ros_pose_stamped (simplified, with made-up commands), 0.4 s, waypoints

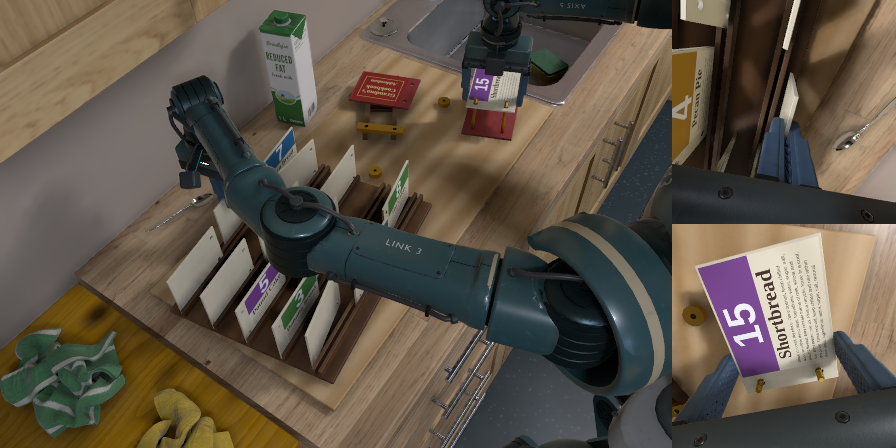R 592 -63 87, 0 0 -100, -67 -74 0, 89. L 581 470 99, 1 0 -100, 78 63 0, 2. Base. Camera -187 559 878, 61 -22 -76, -43 -90 -8
right_pose: {position: {x: 0.5922, y: -0.0633, z: 0.0866}, orientation: {x: 0.933, y: -0.361, z: -0.001, w: 0.001}}
right_gripper: {position: 0.0891}
left_pose: {position: {x: 0.5811, y: 0.4698, z: 0.0989}, orientation: {x: 0.429, y: 0.903, z: 0.000, w: 0.004}}
left_gripper: {position: 0.0024}
base: {forward: 0.0000, left: 0.0000, turn_left: 0.000}

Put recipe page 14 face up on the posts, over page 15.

right_pose: {position: {x: 0.5929, y: -0.0633, z: 0.0675}, orientation: {x: 0.933, y: -0.361, z: -0.001, w: 0.001}}
right_gripper: {position: 0.0832}
left_pose: {position: {x: 0.5808, y: 0.4698, z: 0.1136}, orientation: {x: 0.429, y: 0.903, z: -0.001, w: 0.004}}
left_gripper: {position: 0.0004}
base: {forward: 0.0000, left: -0.0002, turn_left: 0.000}
